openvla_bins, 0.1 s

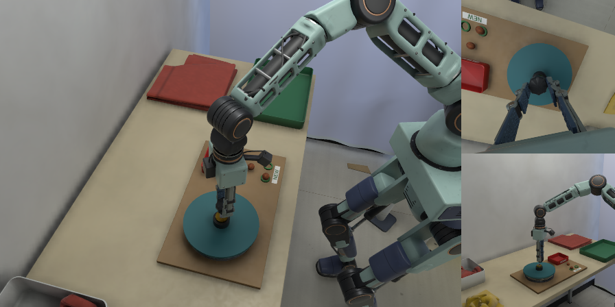R -15 119 904, -5 66 75, 29 73 -62, 40. Base. Camera 900, 5 -66 -75

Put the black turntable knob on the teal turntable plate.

127 129 129 129 125 124 52 128 128 128
